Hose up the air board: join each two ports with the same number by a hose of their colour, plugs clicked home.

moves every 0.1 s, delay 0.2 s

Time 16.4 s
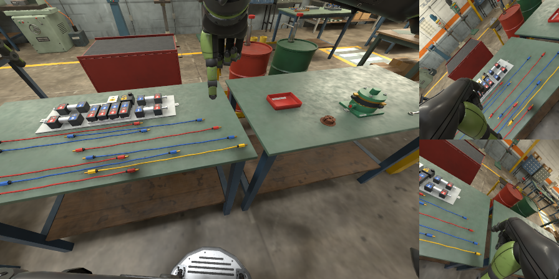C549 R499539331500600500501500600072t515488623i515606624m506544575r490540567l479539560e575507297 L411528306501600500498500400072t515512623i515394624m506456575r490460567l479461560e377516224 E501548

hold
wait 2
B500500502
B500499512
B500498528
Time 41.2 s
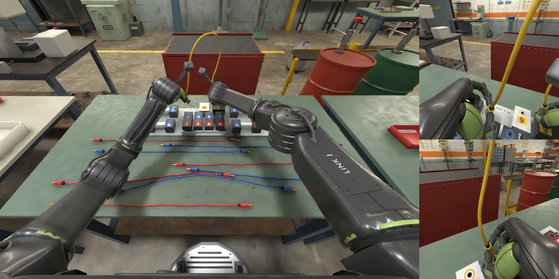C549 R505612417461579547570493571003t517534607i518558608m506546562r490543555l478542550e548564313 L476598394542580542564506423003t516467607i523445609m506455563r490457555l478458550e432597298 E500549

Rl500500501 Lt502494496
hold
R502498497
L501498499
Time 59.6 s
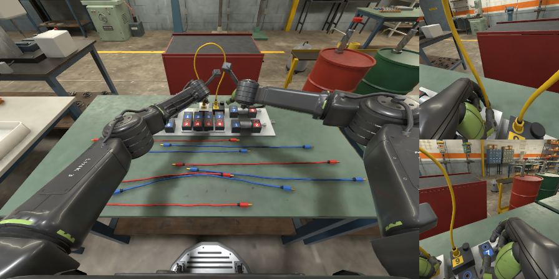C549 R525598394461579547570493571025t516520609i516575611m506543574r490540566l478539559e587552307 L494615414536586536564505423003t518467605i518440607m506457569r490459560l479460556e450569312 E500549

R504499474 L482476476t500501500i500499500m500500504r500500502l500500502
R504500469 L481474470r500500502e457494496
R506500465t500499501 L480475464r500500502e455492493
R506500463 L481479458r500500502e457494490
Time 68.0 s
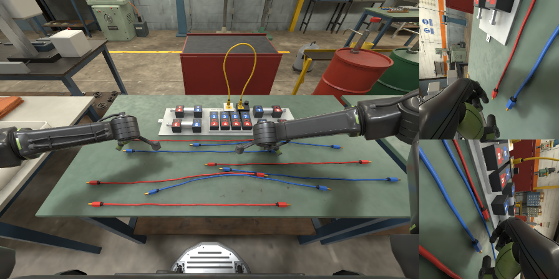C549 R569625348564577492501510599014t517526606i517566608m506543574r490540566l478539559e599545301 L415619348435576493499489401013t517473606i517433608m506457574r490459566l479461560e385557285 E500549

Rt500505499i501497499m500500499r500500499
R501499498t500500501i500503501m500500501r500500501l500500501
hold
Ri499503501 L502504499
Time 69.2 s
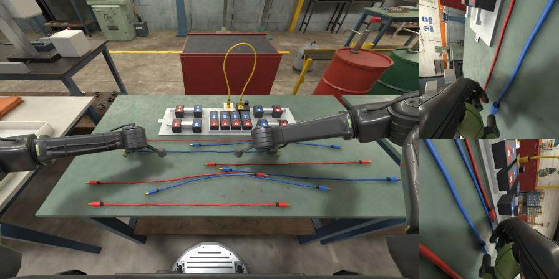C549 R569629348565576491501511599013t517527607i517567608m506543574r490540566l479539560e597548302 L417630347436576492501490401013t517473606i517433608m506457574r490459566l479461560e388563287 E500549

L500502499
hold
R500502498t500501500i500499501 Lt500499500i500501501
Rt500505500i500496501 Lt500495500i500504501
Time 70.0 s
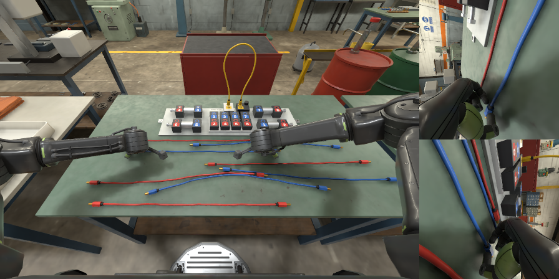C549 R569631349564576492501510600007t517532607i518563608m506543574r490540566l479539560e597549303 L417632348436576492500490400006t518468607i518437608m506457574r490459566l479461560e388563288 E500549

Rt500497500i500495500 Lt500503500i500505500
Rt500498499i500499499 L500501498t500499498i500503498l500500499
Rt501506497i501495497m500500498r500500498l500500499 Lt501491495i502508495m500500497r500500498l500500497
Rt502514493i503488493m500500497r500500497l500500497 Lt502484492i503512492r500500497l501500497
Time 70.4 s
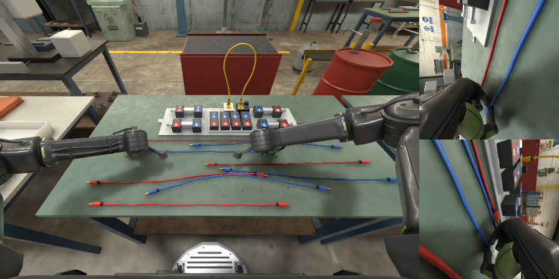C549 R569631349564576492501510600006t517531607i518560608m506543574r490540566l479539560e597549303 L417632348436576492500490400005t517469607i518441608m506457574r490459566l479461560e388563288 E500549

R500502498t502517492i503485492m500500497r500500497l501500497 Lt502484492i503513492m500500497r500500497
Rm500500497r500500497 Lt502484492i501514493m500500497r500500497l501499498
Rm500500497r500500497l501501498 Lt502484492m500500497r500500497l501500498
Rt501517491m500500497r500500497l500500498 Lt501488494i502510496m500500497r500500497l500500498
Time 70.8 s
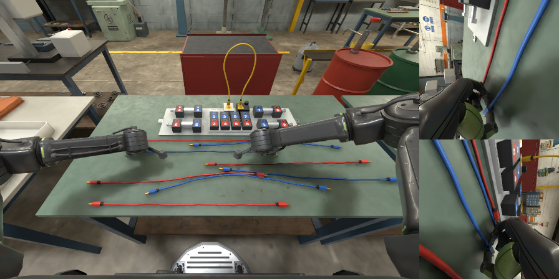C549 R569631349564576492501510600003t518533606i519558606m506543571r490540563l479539557e597549303 L417632348436576492500490400003t518467606i518442606m506457570r490460562l479460556e388563288 E500549

Rm500500497r500500497l500500498 L500501499t501486492i502511494m500500497r500500497l500500498
Rm500500497r500500497l500500498 Lt501485491i502512493m500500497l500500498
Lt502483490i503514492m500500497r500499497l500499498
Rt502516490m500500497r500501498l500501498 Lm500500497l500499498
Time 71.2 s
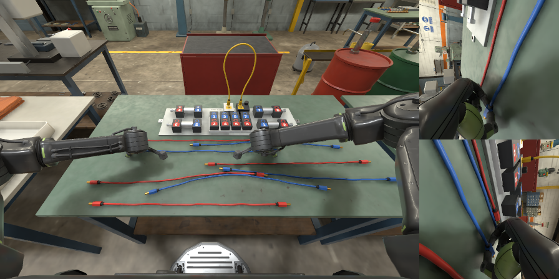C549 R569631349564576492501510600002t518534607i519558607m506544567r490540559l479540554e597549303 L417632348436576492500490400002t518467607i518442607m507457566r490460559l479460554e388564288 E500549

R501498498500500501500t502520486i503482489 L501496499500500499500t502479486i504518489m500499498
R500491498501500502500t503521486i504481489m500501498r499501498 L503488499501500498500t502478485i504518488r499499499l500499499
R498480499501500506500t503522485i504480487r499501499l500501499 L506477500502499495500t502479486i504518489m500499499l500499499e495487497
R496470499501501510500t502518488i503483490m500501498r500501499 L508469499502499490500t501483490i503515492m500499498r500499499l500499499
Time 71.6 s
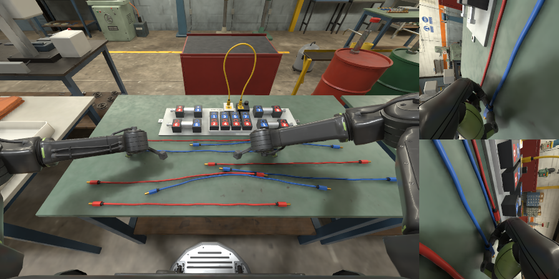C549 R569630348563577492501509600002t518534607i519558607m506544564r490541557l479541552e598548302 L418630348437577493500491400003t518467607i518442607m507456563r490459557l478459552e388563287 E500549

R495469499501502514500t500514491i502487493m500501498r500501498l500501498 L510468499500498486500t501488493i502511495r500499498l500499499
R495474499500502517500t499511493i502490495 L510473499499498483500i502510495
R497477500498502519500r500501499 L511477501498498482500r500499499
R497480501497501519500t502509495 L510480501498498481500m500500501r500499500
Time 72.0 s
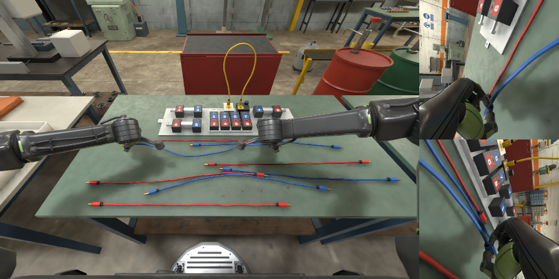C549 R566620348550587492501508600002t518535606i525557608m506545562r490542556l478542550e606542295 L422620348451587492501492400003t518466607i518442608m507455562r490458555l478458550e383557283 E500549

R496481501498502519500 L511480501498498481500
R496481500499503518500 L512481500498498481500
R495482499499504518500 L513482500499496482500
R493483500499505518500 L515483501500495482500
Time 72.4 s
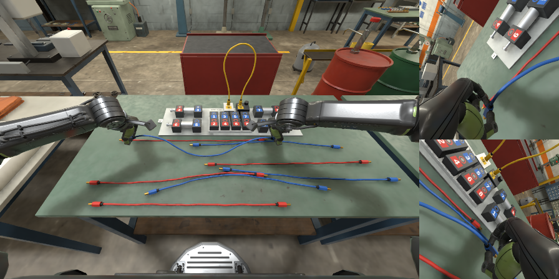C549 R563611349523597488501512599003t517534607i519558608m506545562r490543555l478542550e615541287 L427611348477597488501488401003t518466607i519442608m507455562r490457555l478457550e380555278 E500549

R491484500500507518500 L517484501501494482500
R490485500501508518500 L519485500501492483500
R489486499502509517500 L521486500501491484500e499498499
R487486499503510516500 L522486500502491484500e500498500
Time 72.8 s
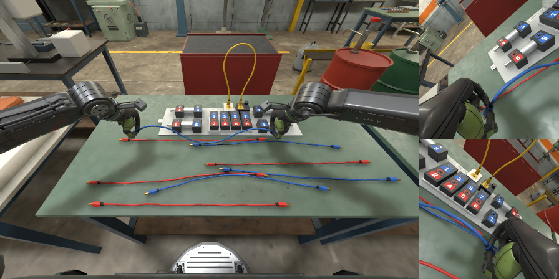C549 R558604349491599487507513599003t517534607i519558608m506545562r490543555l478542550e620542281 L437604349508599488507487401003t518466607i519442608m507455562r490457555l478457550e379554276 E500549

R485488500504510515500 L524487500504490484500
R484489500505511514500 L525489500505489486500
R482489499506512513500 L526489500507488488500
R480491499508513511500 L528491500508487489500
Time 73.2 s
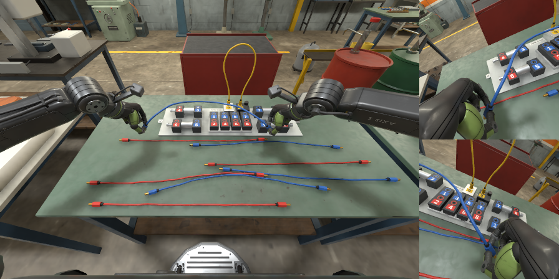C549 R552599350470595494518511598003t517534607i519558608m506545562r490543555l478542550e622543279 L446599350530595494518488402003t518466607i519442608m507455562r490457555l478457550e379555277 E500549

R478493499509514509500e495501508 L529493499509487490500
R477493500509514509500 L530493499509486491500
R480494500508512508500 L526495499508488492500
R483496499507510506500 L521496500507490494500e512504515
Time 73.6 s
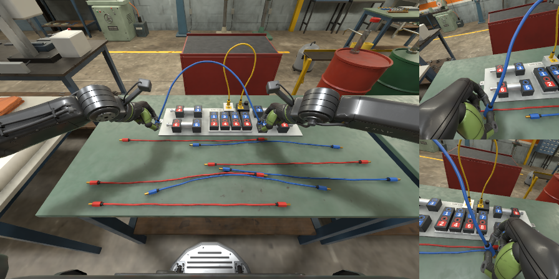C549 R542595350456589513536504593003t518534607i519558608m506545562r490543555l478542550e620544281 L459595350544589512535496407003t518466607i519442608m507455562r490457555l478457550e382558281 E500549

R489497499504507504500 L513497499505494496500
L505497499502498498500
hold
hold
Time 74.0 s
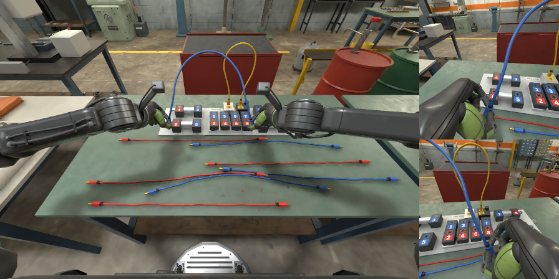C549 R536594351451584526547501588003t518534607i519558608m506545562r490543555l478542550e617546285 L467593351548584525546500411003t518466607i519442608m507455562r490457555l478457550e385559285 E500549

hold
hold
hold
R501499499 L499500499
hold
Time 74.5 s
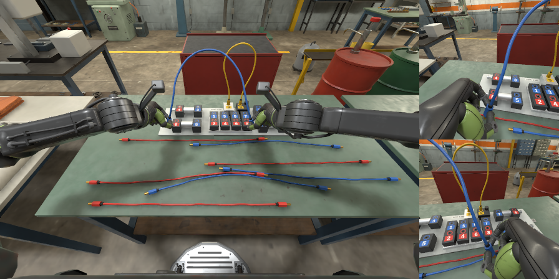C549 R536594351451584525547501588003t518534607i519558608m506545562r490543555l478542550e617546285 L467593351549584525546500411003t518466607i519442608m507455562r490457555l478457550e385559285 E500549

hold
hold
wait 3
R499500507502500500500 L501500511501501500500t500489494l501501501
R499502516503501500500t502510495m500500501l500500501 L501502525501503500500
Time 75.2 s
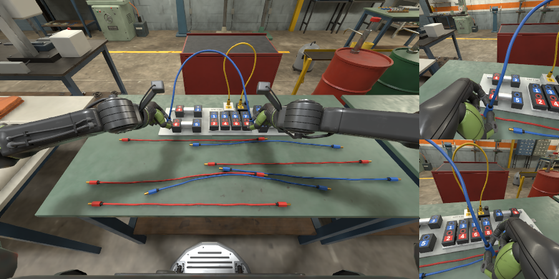C549 R536594351451584525547501588003t518534607i519558608m506545562r490543555l478542550e617546285 L467594351548584525546500411003t518466607i519442608m507455562r490457555l478457550e385559285 E500549

R498503526503501501500t502509495i502491494 L501504539502506499500t500490494i501509495
R497504532504501502500t502509496 L501505548503508499500t501489494i502510495
R496504533504501502500t501509496i501491495e488503513 L501505552503508499500t501487493i502512494e515502515
R497504533504501502500t501511494i501490494e486503514 L502504552504508498500t501486492i502513492e519501518
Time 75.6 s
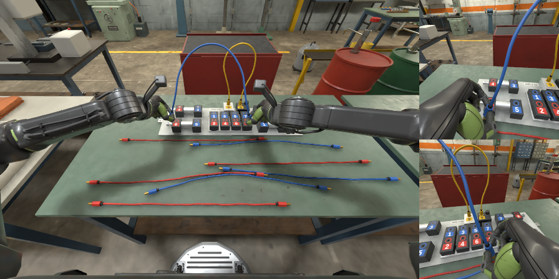C549 R535595362451582530548497588003t519533607i519558607m506545562r490543555l478542551e614548289 L468596367551583523539502408003t518466607i518442608m507455562r490457555l478458551e389561289 E500549

R496504533505501502500t501513493i502488493e486506514 L503504551504507498500t501484491i503515491e523502520
R494506533505501502500t501515492i503487492 L506506549503506499500t502483490i501516490e528503522
R489510534t501516491i503486491 L513510545502505499500t504482489i497516489e534504524
R483515535502501501500t501518490i503484490 L520515540502503499500i501517488
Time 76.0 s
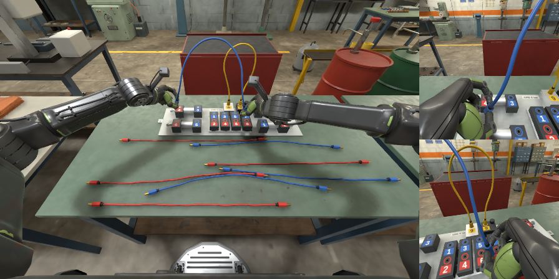C549 R532599379448578536550493587003t519533607i518558607m506545562r490543555l478542551e608550295 L470600392556580520528505404002t515466606i520442609m507455562r490457555l478458551e399561298 E500549

R480518531t501519489 L523518531
R480519526i503483489 L524519523
R480517520 L524517516
R480515515 L523515511
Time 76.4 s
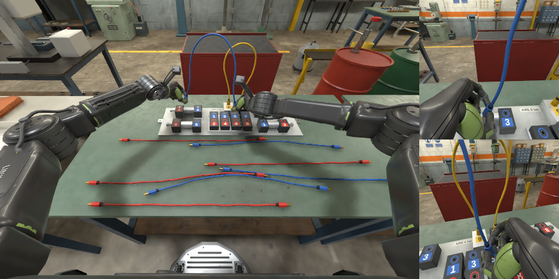C549 R525606391448577537550493586003t519534607i520558608m506545562r490543555l478542551e595556303 L479607404557580520526506404003t516466607i519442609m507455562r490457555l478458551e415565306 E500549

R482510512 L521510507
R484507509 L519505505t503485491i502514491
R487503506t501514492i502486492 L515502503t503490494i501509494m500500499l500499499
R490501504t500510495i501490495m500500499r499501500 L511500501t502491495i500508495
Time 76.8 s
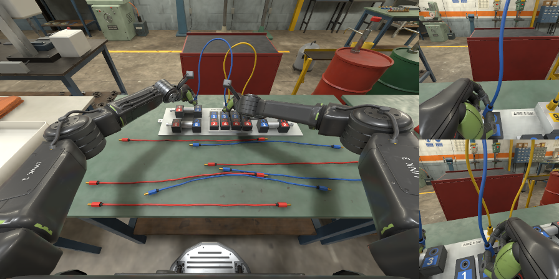C549 R517611397448577537550493586003t519534607i519558608m506545562r490543555l478542551e585560308 L488612409557580520526506404003t517466607i520442609m507455562r490457555l478458551e426568309 E500549

R494499502t500508496i500492495 Lt502491495
Ri501492495 L502499498m500500501l500501500
Rm500500501
hold
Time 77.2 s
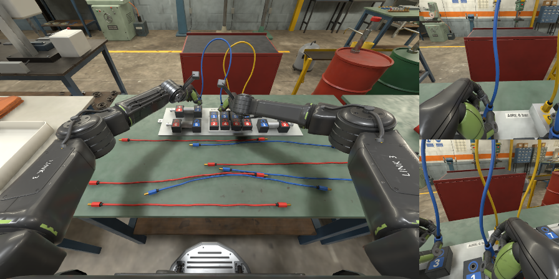C549 R514612399448577537550493586003t518533607i518558608m506545562r489543555l478542551e582560309 L491612410557580521526506404003t518467607i518442608m507455562r490457555l478458550e429568310 E500549

hold
hold
L500498498
hold
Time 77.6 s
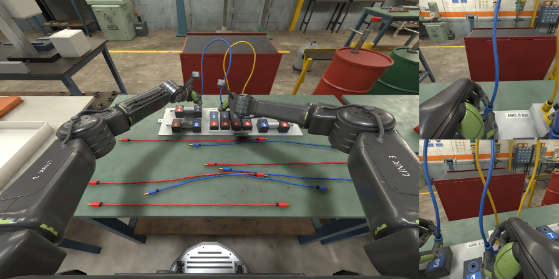C549 R514612399448577537550493586003t518533607i519558608m506545563r489543555l478542551e582560309 L491612410557580521526506404003t518467607i518442608m507455563r490457555l478458550e429568310 E500549

hold
hold
R501500497
R503501497 L500501499
R503503497 L499503499
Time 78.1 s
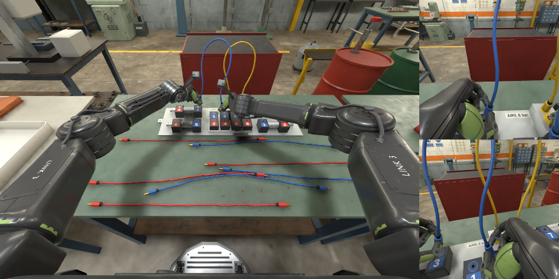C549 R514612399448577537550493586003t518533607i519558608m506545563r489543555l478542551e582560309 L491612410557580521526506404003t518467607i518442608m507455563r490457555l478458550e429568310 E500549

R502505498 L499505498
R501506498 L498506497
R502506498 L497506497
R502504498 L496503497
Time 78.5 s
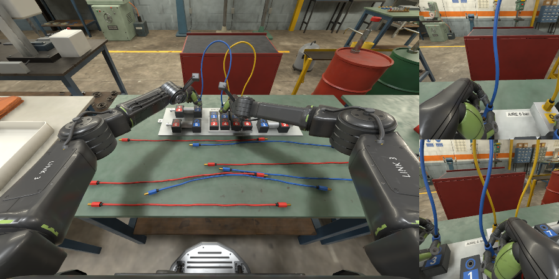C549 R515615398448577537550493586003t518533607i519558608m506545563r489543555l478542551e583562308 L490615410557580521526506404003t518467607i518442608m507455563r490457555l478458550e430570310 E500549

R503502498 L496501497t500492496
R504502497t500510495i501491495 L495501497500500501500t500490495i502509495l501500501
R505502497t500512494i502490494 L495501497t500488494i502511494
R504502498t500513493i502488493 L496501497t501486493i503512493
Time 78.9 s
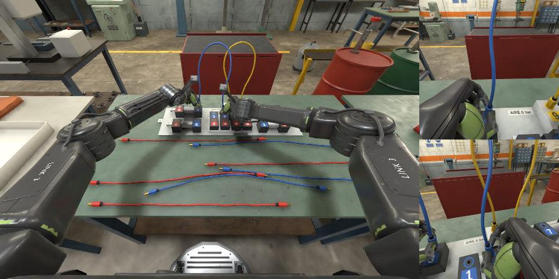C549 R516615398448577537550492586003t519533607i518558607m506545563r489543555l478542551e584562308 L488616409557580521526507404003t519467607i518442608m507455563r490457555l478458551e428570310 E500549

Rt500515492i503487492 Lt501485492i503514492
Rt500517491i503485491 Lt501484491i501515490
Rt500517490i503485490 Lt501483490i499515489
Li502516490
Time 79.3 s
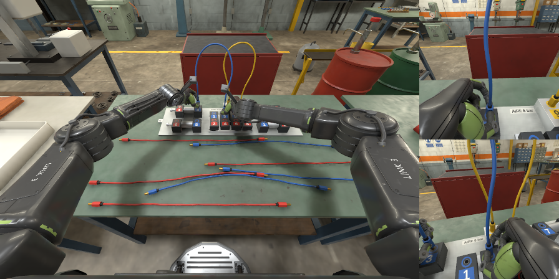C549 R517616398448577537550492586003t519533607i518558607m506545563r489543555l478542551e585563308 L488616409556580521526507404003t518466607i519442608m507455563r490457555l478458551e427570310 E500549

hold
R501503499t501524485i504479485 L500501499t502476484i505521484
R502506499t501525483i504478483 L500502500t502474483i505523483
R502509499499500499500t501526482i504477483 L500504501t503473482i506524482
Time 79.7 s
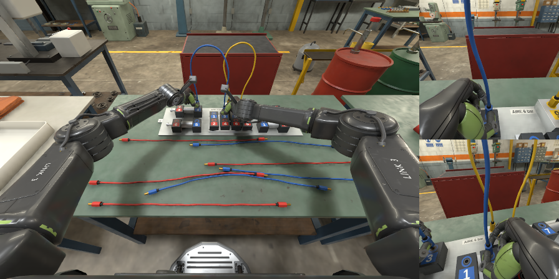C549 R517616398448577537550492586003t520533607i519558607m506545563r489543555l478542551e584563308 L488616409556580521526507404003t519466607i519442608m507455563r490457555l478458551e428570310 E500549

R502510499i505477483 L500507500e505500501
R502508500 L499510500499500500500
R502508500 L500512500
L500513500499500501500
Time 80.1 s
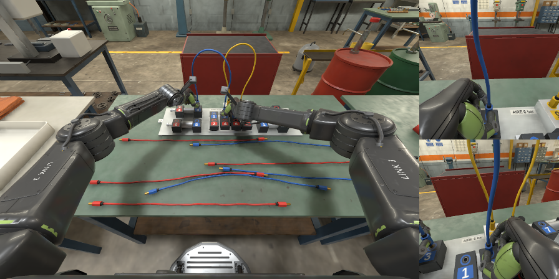C549 R517618399448577537550492586003t520534607i519558607m506545563r489543555l478542551e584564309 L488617410557580521526506404003t520466607i518442608m507455563r490457555l478458551e429570311 E500549

hold
R501505500
hold
hold
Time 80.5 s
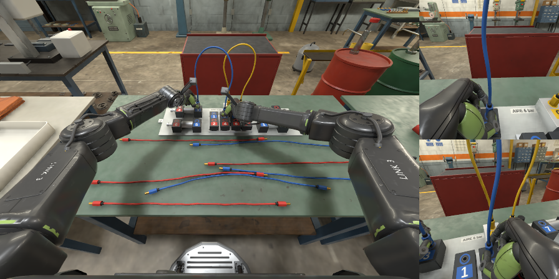C549 R517618399448577537550493586003t520534607i519558607m506545563r489543555l478542551e584564309 L488618411557580521526506404003t521467607i518443608m507455563r490457555l478458551e430571311 E500549

hold
R501502500t500522486i504480486 L500505499t500478486i505520486
R500501500t500509496i502492496 L500502498t500491496i502509496
R500500499500500500500t500499500i500501500 L500500498500500500500t500501500i500499500
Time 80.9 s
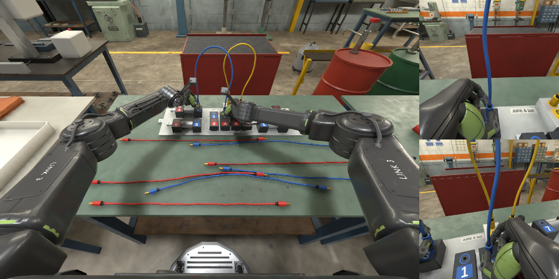C549 R517618398448577536550493586003t520534607i519558607m506545563r489543555l478542551e584564309 L488618410556580520526506404003t521467607i518443608m507455563r490457555l478458551e430570311 E500549

R500499499t500497500i499503500 L501499498t500503500i499497500
Rt500494501i499505500 Lt500505500i499495500
Rt499495500i499506500m500499505r500499502l500499501 Lt499506502i499493500m500501505r500501502l500501501
Rt498498499i499504500m500499506r500498506l501497503 Lt498502500m500501506r500502506l501502505
